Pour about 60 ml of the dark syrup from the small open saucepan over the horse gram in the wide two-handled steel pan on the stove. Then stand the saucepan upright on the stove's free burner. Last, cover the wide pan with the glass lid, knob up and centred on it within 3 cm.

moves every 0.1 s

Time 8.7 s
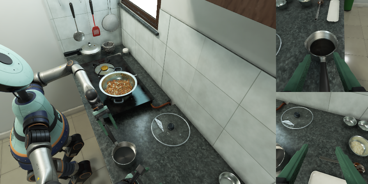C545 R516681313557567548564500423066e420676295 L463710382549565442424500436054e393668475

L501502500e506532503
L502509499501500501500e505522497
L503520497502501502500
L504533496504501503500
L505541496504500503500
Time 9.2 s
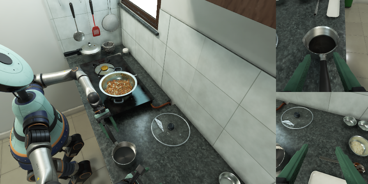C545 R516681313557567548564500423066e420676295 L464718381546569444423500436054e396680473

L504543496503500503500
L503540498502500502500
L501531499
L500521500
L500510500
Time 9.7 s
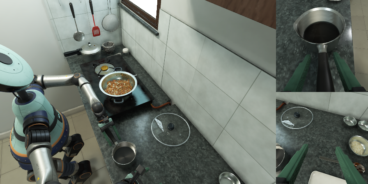C545 R516681313557567548564500423066e420676295 L466737380544572446423500436054e397689470

hold
L500501500
hold
L500500500500500500460
L500500500500500500460
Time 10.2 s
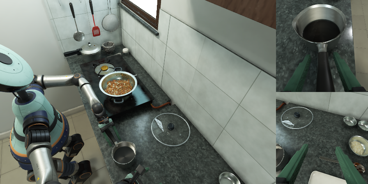C545 R516681313557567548564500423066e420676295 L466738380544572447423500436052e397689469

L500500500500500499460
L500500500500500499460
L501500500499500500466
hold
L501498500
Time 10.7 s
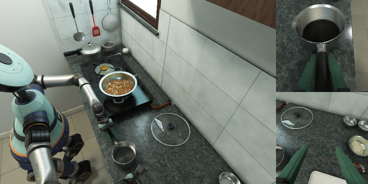C545 R516681313557567548564500423066e420676295 L465738380544572447423500436026e397689470

L501491500
L501480500
L500466498
L500460499
L500465500
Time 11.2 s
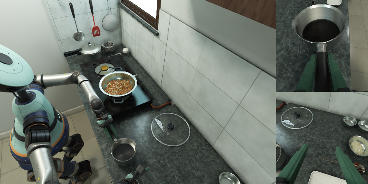C545 R516681313557567548564500423066e420676295 L465726380543573448423500436025e397683469

L501475500498500498500
L500487500
hold
hold
L500496500498500498500
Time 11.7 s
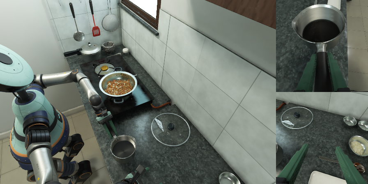C545 R516681313557567548564500423066e420676295 L465720380544573447423500436025e397680469

L500490499498499498500
L499482498498498498500
L498472496498496499500
L497463495498495499500
L497456494498494499500
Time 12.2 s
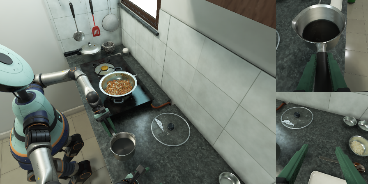C545 R516681313557567548564500423066e420676295 L465710378547572449427500432025e396673468

L497450495498493498500
L496448498498492498500
L495449503498489499500
L494460515499486499500
L494471526499483499500
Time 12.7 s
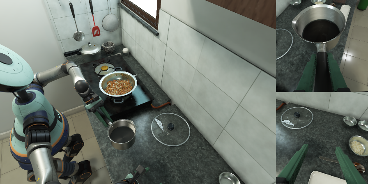C545 R516681313557567548564500423066e420676295 L462685380556573459442500419025e392657464

L495484535498482499500
L495493539499482499500
L495498541499482500500
L494498541499482500500
L494499542500482499500
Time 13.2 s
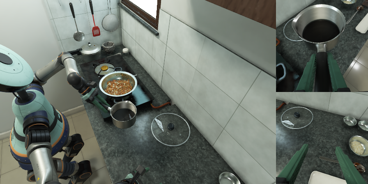C545 R516681313557567548564500423066e420676295 L459681401566573481474498404025e385649474

L494498541500482499500
L493498540499482499500
L493498542499482499500
L493497542500482499500e487489511
L493498542500482499500
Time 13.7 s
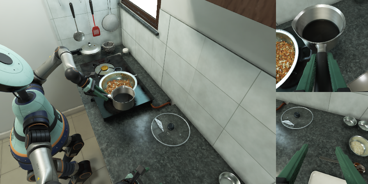C545 R516681313557567548564500423066e420676295 L455681424567574504509498400025e379644483

L493499539497483498500
L494500537494484497500
L496502532490486496500
L498504524488489495500
L500504518486491493500
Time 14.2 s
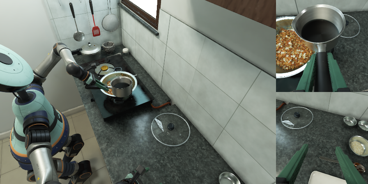C545 R516681313557567548564500423066e420676295 L452682442567573512536483408025e373645494

L500504514486493492500
L500503511486495492500
L500502509485496491500
L500501506485497491500
L499500505485498491500
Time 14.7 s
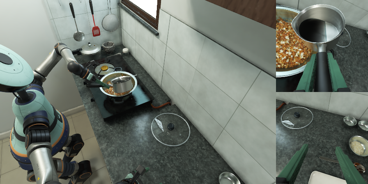C545 R516681313557567548564500423066e420676295 L452685448576565499540452422025e366654508

L498498503487500491500e487515519
L498498502489500492500
L499498501491500494500
L500498501494500496500
L499498501498500496500
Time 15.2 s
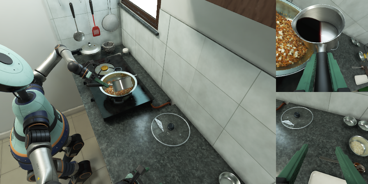C545 R516681313557567548564500423066e420676295 L452685449582555486534433434025e361661516

R499500499 L499498501500500497500
hold
hold
hold
hold
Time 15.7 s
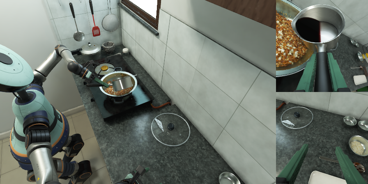C545 R516681313557567548564500423066e420676295 L451685449583554486533432434025e361661516

L500497499
hold
L500497500
hold
hold
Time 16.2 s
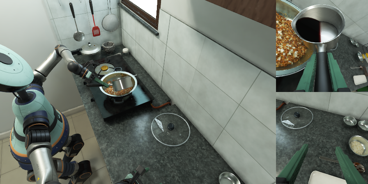C545 R516681313557567548564500423066e420676295 L452685449583554486533432434025e361661516

L499498501498500497500
L499498502496500495500
L498498502494500495500
L498499502494500495500
L499499502494499495500e493506506
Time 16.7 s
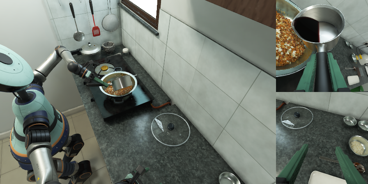C545 R516681313557567548564500423066e420676295 L451685450585549482530425440025e359665519

L499499502495499496500
L499497502495500496500
L498496502495500495500
L499496503496500495500
L499496501498500497500
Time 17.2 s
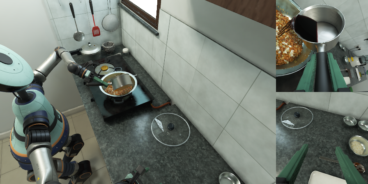C545 R516681313557567548564500423066e420676295 L451685451588542477526418449025e355669522

L499497501499500498500
L499497500499500497500
L500498501
hold
hold
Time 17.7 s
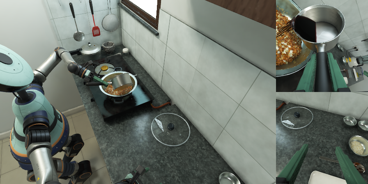C545 R516681313557567548564500423066e420676295 L451684451588540477525417450025e355670522

hold
hold
hold
hold
L499497501498500497500
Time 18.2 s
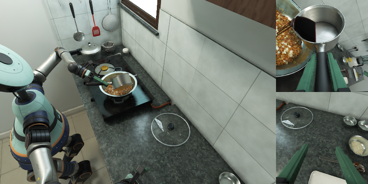C545 R516681313557567548564500423066e420676295 L451684452588540477525417450025e355670522

L498495502496500496500
L498495503496500496500
L499496502497500497500
L500498500498500498500
L500498500
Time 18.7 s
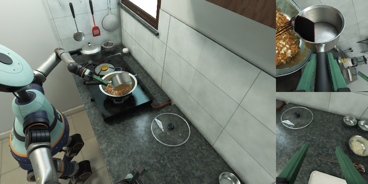C545 R516681313557567548564500423066e420676295 L450683452590536474522413456025e353672524

hold
hold
hold
hold
hold
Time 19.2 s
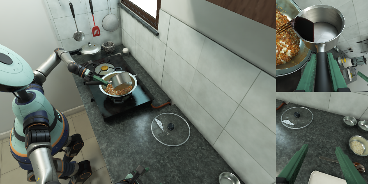C545 R516681313557567548564500423066e420676295 L450683452590536474522413456025e353672524

hold
L500499499503500499500
L500501498505500500500
L501503496508500502500
L502505496511500504500
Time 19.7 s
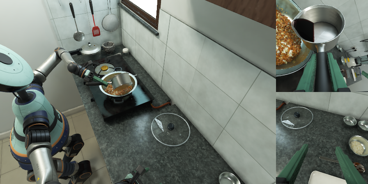C545 R516681313557567548564500423066e420676295 L450684451588540477525417451025e355670522

L502502496511501504500e509481489
L501499496510501503500e507482490
L501497497510500503500e508485490
L501497497509500502500
L501497498505500500500
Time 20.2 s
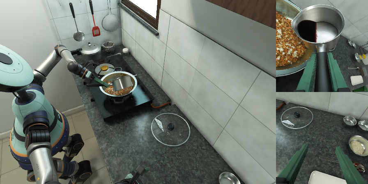C545 R516681313557567548564500423066e420676295 L451685449584553485532430436025e360661517

L500498500
hold
hold
L499498500501500499500
hold
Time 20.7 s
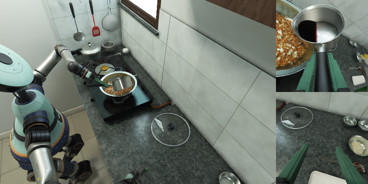C545 R516681313557567548564500423066e420676295 L451685449583553486533431435025e360661516

L500498500
hold
hold
hold
hold
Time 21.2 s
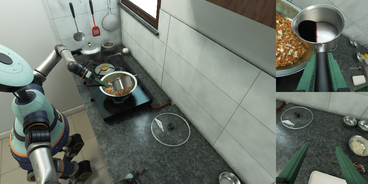C545 R516681313557567548564500423066e420676295 L451685449583553486533431435025e360661516

hold
hold
hold
hold
hold
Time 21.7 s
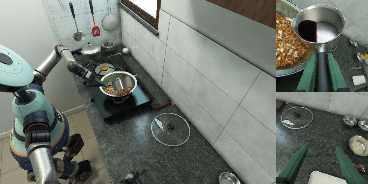C545 R516681313557567548564500423066e420676295 L451685449583553486533431435025e360661516

hold
hold
hold
hold
hold
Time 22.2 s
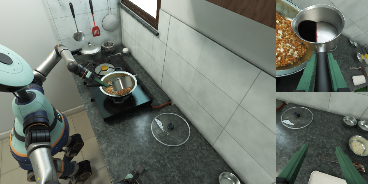C545 R516681313557567548564500423066e420676295 L451685449583553486533431435025e360661516

hold
hold
hold
hold
hold
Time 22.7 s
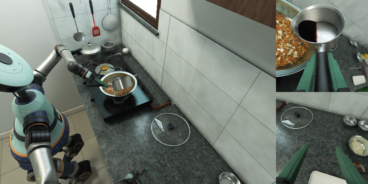C545 R516681313557567548564500423066e420676295 L451685449583553486533431435025e360661516

hold
hold
hold
hold
hold
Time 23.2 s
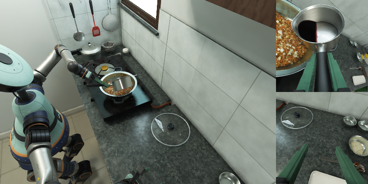C545 R516681313557567548564500423066e420676295 L451685449583553486533431435025e360661516

hold
hold
hold
hold
L500498499503500500500
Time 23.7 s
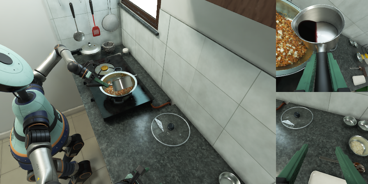C545 R516681313557567548564500423066e420676295 L451685449583553486533431435025e360661516

L500498499506501501500
L501497498510501503500
R500500501 L501497498514500504500
R502502506500501500500 L501497497516500504500
R505505514501502499500 L499497499517501505500
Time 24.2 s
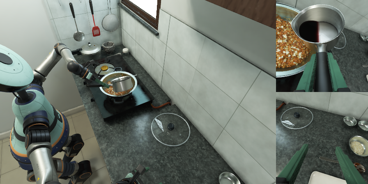C545 R517681314557567547563500423066e420676295 L452685448578563497538449423025e365654509

R507509523501502499500 L495496509516500506500
R510512531501503498500 L490495521516498506500
R512514538501504498500 L483494535514496505500e485487502
R514516542501504497500 L478493544512495505500e478491510
R514516545502504497500 L476493548511495505500e476495514
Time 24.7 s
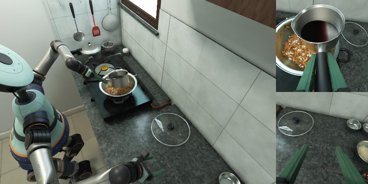C545 R522688332563564544558499419066e421679295 L445683462568571518547477415025e361647508

R514517545502504497500 L476494547510495505500e476498514
R515517544501505497500 L477494547509495504500e475500514
R514516544501505497500 L477495547509495503500e474502514
R514516545502504497500 L476495548508495502500e473505515
R515516545502504497500 L476496547506495502500e472507515
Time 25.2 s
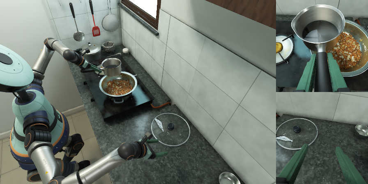C545 R530697356569560540551499414066e426675300 L432680488558573536557495418025e347648516

R515517544502505497500 L477498546504494501500e471511516
R514517544501505498500 L478499546502494500500e471513515
R515516544501504498500e523495528 L478499546501495499500e469515513
R515515544502504497500e523501530 L478499546501495499500
R515517543502505497500 L478501545501495499500
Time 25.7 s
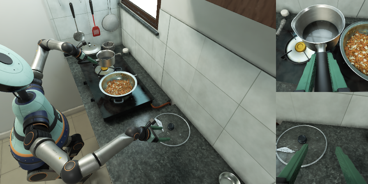C545 R538707381575556536543499410066e438671314 L419681513552574543565499424025e330656524

R515516544502505497500 L478504545501495499500
R514516543501505497500 L480515540501495499500
R515516542501505497500 L483525535502495499500
R514514538501504497500 L488533526502497499500
R511512534502504498500 L492535517501498499500
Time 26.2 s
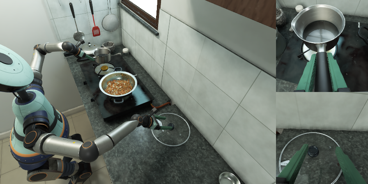C545 R546716405580552530536499407066e448673336 L409692534549573548571499429025e316669528

R508509525 L494529510
R506506516501502499500 L496519506
R503502507 L498509502
hold
R500500499
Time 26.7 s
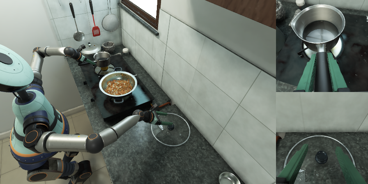C545 R549719413582550528532501405066e451676346 L407702537548574548571499430025e312674529

hold
hold
hold
hold
R500499499 L500498500502499499500
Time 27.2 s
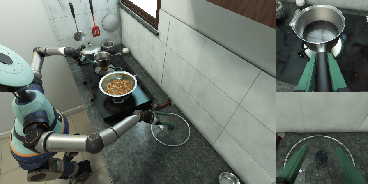C545 R549719413582550528532501405066e451676346 L407702537548574548571499430025e312674529

hold
R500500499 L500498499501500499500
hold
hold
hold
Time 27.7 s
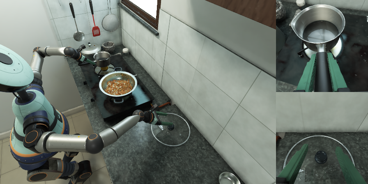C545 R549719413582550528532501405066e451676345 L407702537547574548572500430025e312674529

hold
hold
hold
hold
hold
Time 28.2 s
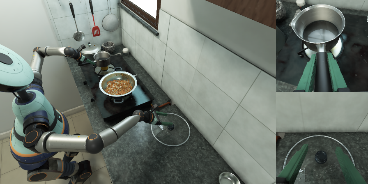C545 R549719413582550528532501405066e451676345 L407702537547574548572499430025e312674529

hold
hold
hold
hold
hold
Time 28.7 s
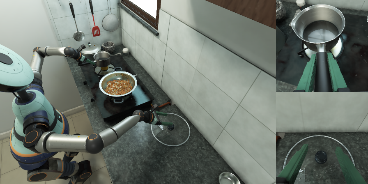C545 R549719413582550528532501405066e451676345 L407702537547574548572499430025e312674529

hold
hold
hold
hold
hold
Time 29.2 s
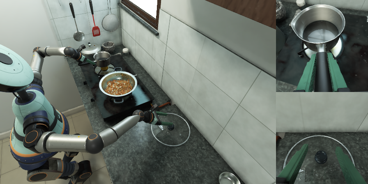C545 R549719413582550528532501405066e451676345 L407702537547574548572499430025e312674529

hold
L502507500
L503516501502500500500e501500500
L502518501
L502514500500500500529
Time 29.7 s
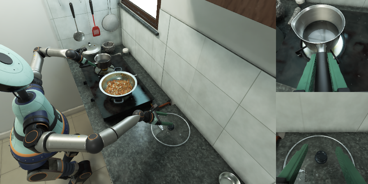C545 R549719413582550528532501405066e451675345 L408708537547573549572501430025e313674529

L500509500
L500502500
hold
hold
hold
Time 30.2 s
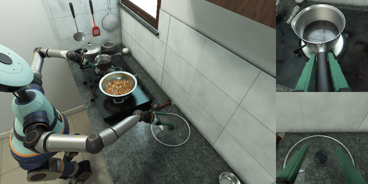C545 R549719413582550528532501405066e451676345 L409710537547574549572501430033e313675529

hold
hold
hold
hold
hold
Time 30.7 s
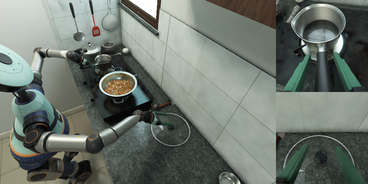C545 R549719413582550528532501405066e451676345 L408710537547574549572500430054e313675529

hold
hold
hold
L500499500
L499493499
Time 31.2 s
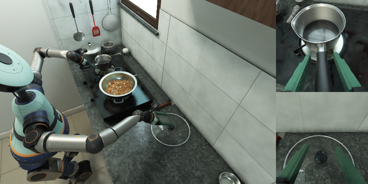C545 R549719413582550528532501405066e451676345 L408710537547574549572500431054e313675529

L497484497
L495474495
R500501500 L493465493
R503506501 L492459492
R506513503 L492456491
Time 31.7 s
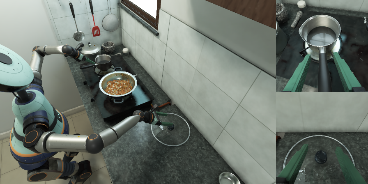C545 R549720413582550528532501405066e451676346 L405694534547574549572500430054e313671528

R510522505 L492455491e504480495
R513529505 L492456492
R513530505 L493458493
R512527505 L494463493
R509522504500500499500 L495471494
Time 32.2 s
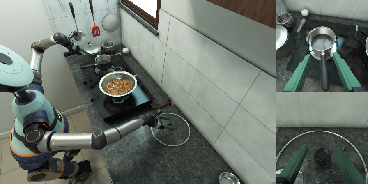C545 R556734415582550528532501405066e452686356 L401671530547574549572500431054e316661526

R506515502 L496480496
R503508501 L498490499
L499497500
hold
hold
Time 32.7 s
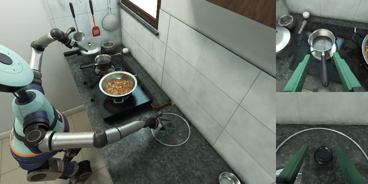C545 R557739416582550528532500405066e452690359 L400666529547574549572500431054e317659525

hold
hold
R500499501 L501501500
hold
L500501500
